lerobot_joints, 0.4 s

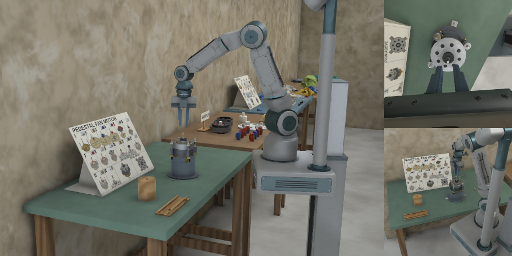R joints -27 17 -43 113 14 55 64, 483 -74 1063, 1 0 -100, -100 -4 -1, 19. Torso joints 548. Base. Camera 305 1854 1450, 7 -98 -21, -100 -7 1
{"j1.pos": -26.7, "j2.pos": 16.8, "j3.pos": -43.0, "j4.pos": 112.9, "j5.pos": 14.2, "j6.pos": 54.9, "j7.pos": 64.2, "grip.pos": 17, "t1.pos": 548.4, "forward.pos": 0.0, "left.pos": 0.0, "turn_left.pos": 0.0}

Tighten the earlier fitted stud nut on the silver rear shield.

{"j1.pos": -26.4, "j2.pos": 14.2, "j3.pos": -35.9, "j4.pos": 118.4, "j5.pos": 11.1, "j6.pos": 50.3, "j7.pos": 42.2, "grip.pos": 17, "t1.pos": 548.4, "forward.pos": 0.0, "left.pos": 0.0, "turn_left.pos": 0.0}
